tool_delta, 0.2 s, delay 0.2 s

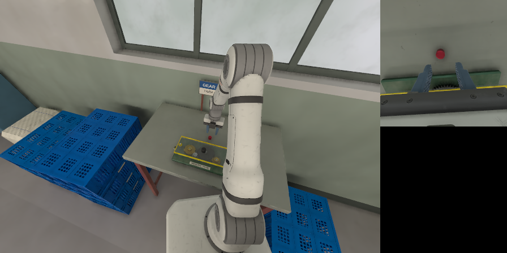R 137 671 563, 0 100 -1, 95 -1 -32, 44. Base. Camera 753, 0 74 67, 100 0 0

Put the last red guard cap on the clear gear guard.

R508492531500501500500 B500500500
